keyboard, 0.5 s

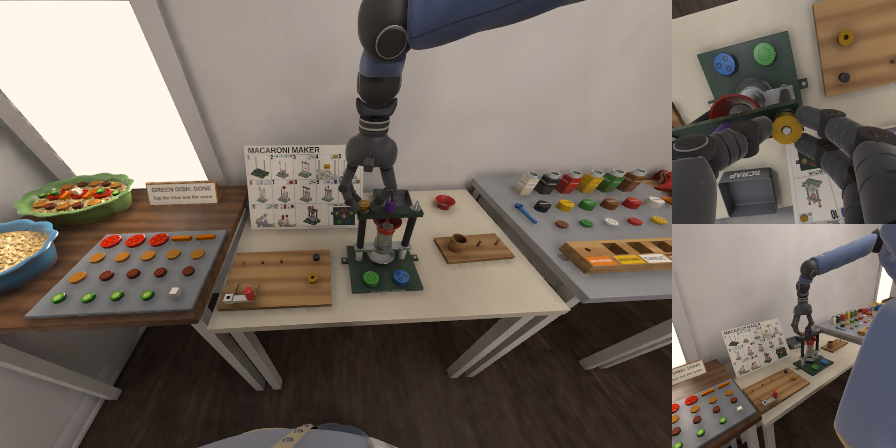R 75 344 467, 0 100 0, -97 0 24, 21, tips 0 -22 177, 15 20 178, -15 22 178. Head 8 42. Camera 586, 0 67 74, 100 0 0

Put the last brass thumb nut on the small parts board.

> a1 r1 w2 q52 x15
